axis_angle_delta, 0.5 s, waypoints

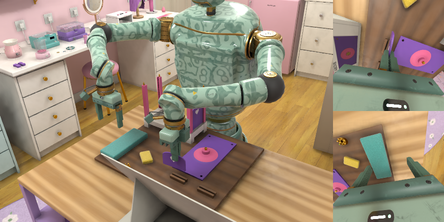R 570 -147 887, 1 0 -100, 1 -100 0, 98. L 583 177 863, 0 0 -100, -100 -10 0, 3. Base. Camera 1234 686 1501, -67 -56 -49, -61 79 -5

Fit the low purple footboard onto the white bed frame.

right position: -0.5 -1.4 1.8; rotation: -0.32 0.95 0.02 0.3
left position: -9.1 -12.4 9.7; rotation: -0.01 0.01 1.00 33.5; gripper: 0.0
base: 0.0 0.0 0.0
